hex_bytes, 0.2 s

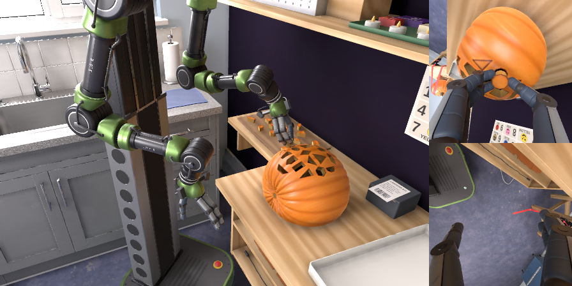R -51 711 725, 25 95 -19, 78 -31 -54, 126, tips 0 -75 146, 12 74 147, -12 74 147. L 257 574 975, 31 84 -45, 56 22 79, 20, tips 0 20 145, 12 -17 146, -12 -16 147. Base. Camera 778, 0 52 86, 100 1 0

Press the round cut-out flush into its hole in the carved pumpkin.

8008008008008008000008008008008008008008008008007F87FF80880F7F57FBF5C800800800800800800800800800800800800
